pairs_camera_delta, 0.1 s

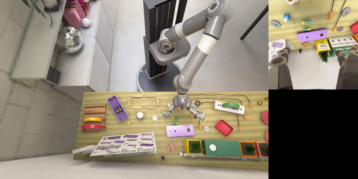R 322 177 1005, 16 80 58, 96 0 -28, 152, tips 0 -91 176, 30 122 159, 0 88 178, -30 125 157. Base. Camera 1230, -12 -34 -93

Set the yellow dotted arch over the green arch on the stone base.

position x=-59 y=+12 z=-1 rotation rx=-0.7 ry=-3.9 rz=+2.1 thumb thumb_x=+0 thumb_y=+0 thumb_z=+0 index index_x=+0 index_y=+4 index_z=-4 middle middle_x=+0 middle_y=+0 middle_z=+0 ring ring_x=+0 ring_y=+0 ring_z=+0 | base forward=+0 left=+0 turn_left=+0.0
